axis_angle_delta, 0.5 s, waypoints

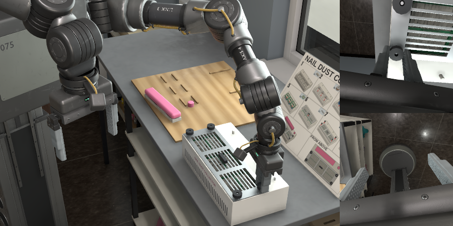R 518 -99 434, 0 0 -100, 0 -100 0, 110. L 624 356 114, 0 0 -100, -88 48 0, 24. Base. Camera 1195 -492 988, -62 56 -54, 68 74 -1

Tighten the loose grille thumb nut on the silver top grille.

right position: 0.0 0.0 0.0
left position: -0.1 0.0 0.0; rotation: 0.00 0.00 1.00 55.5; gripper: 3.4
base: 0.0 0.0 0.0
